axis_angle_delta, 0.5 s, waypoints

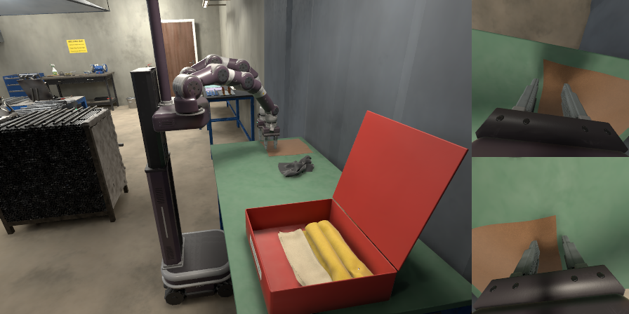R 502 69 43, -2 0 -100, -100 3 2, 46. L 507 237 42, -3 -1 -100, 100 -1 -3, 46. Base. Camera 111 -1379 631, 11 91 -40, 99 -14 -4

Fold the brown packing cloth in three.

right position: 0.1 0.2 -0.2; rotation: 0.48 -0.45 0.75 0.7
left position: 0.0 0.1 -0.1; rotation: 0.09 -0.58 -0.81 0.8
base: 0.0 0.0 0.0
